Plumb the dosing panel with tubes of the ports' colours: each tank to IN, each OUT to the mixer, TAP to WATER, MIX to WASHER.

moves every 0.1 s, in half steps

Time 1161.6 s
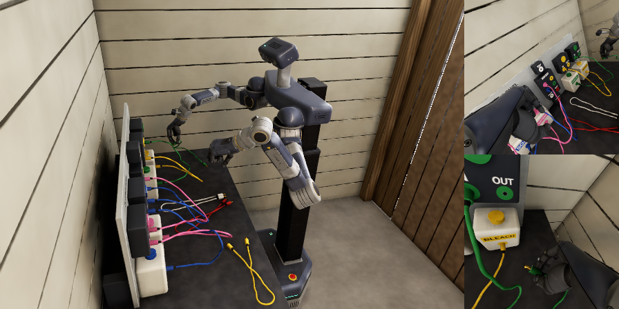C530 R427714648512593466415527546009t515535624i524559626m507558625r490543556l478542551e492662717 L491657503483596522595522479012t515472624i516434625m506456575r490460566l479461559e569676483

R482478489493536495500e468488475
R484478485493536495500e468486475
R486480483495534497500e468490472
R487480482495534497500e469490474
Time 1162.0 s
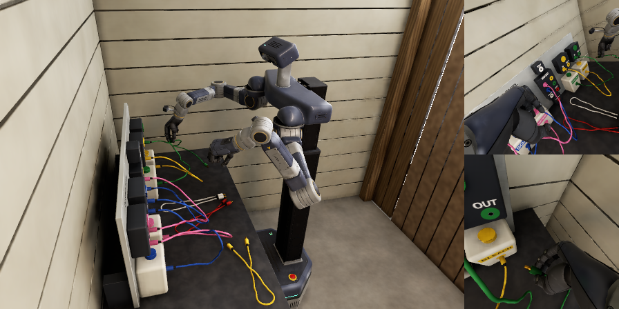C530 R423709644505592460431532565009t515535624i524559626m507558625r490543556l478542551e486660712 L491657503483596522595522479012t515472624i516434625m506456575r490460566l479461559e569675484

R487478479493536495500
R486478478492536497500
R488478476493534498500
R488478476493534498500
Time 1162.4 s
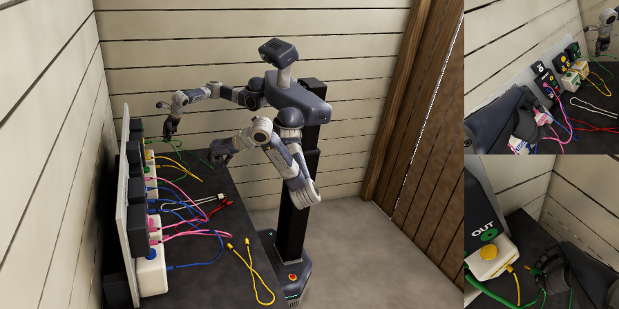C530 R419705639495589455452538579009t515535624i524559626m507558625r490543556l478542551e479658705 L491657504483596522595522479012t515472624i516434625m506456575r490460566l479461559e569676483

R486478478493536498500
R483478477493534498500e476486468
R479478479493530498500
R476478481494526500500
